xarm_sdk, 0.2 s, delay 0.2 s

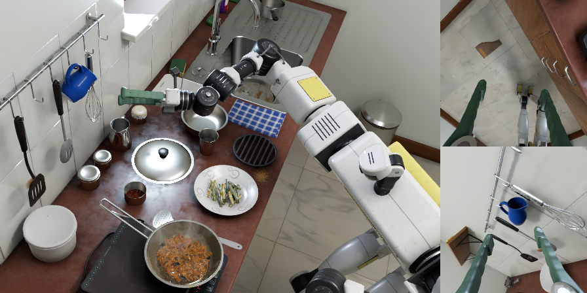R 762 -528 1279, 96 -25 10, -8 -62 -78, 96. L 578 291 1032, -5 0 -100, 0 -100 0, 124. Camera 1079 616 2298, -36 -61 -71, -91 40 12
right.set_servo_cartesian([761.5, -527.8, 1279.4, -82.8, -38.3, -109.1])
right.set_gripper_position(655)
left.set_servo_cartesian([578.4, 291.1, 1031.6, -180.0, 3.0, 0.1])
left.set_gripper_position(850)

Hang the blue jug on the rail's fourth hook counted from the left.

finish()
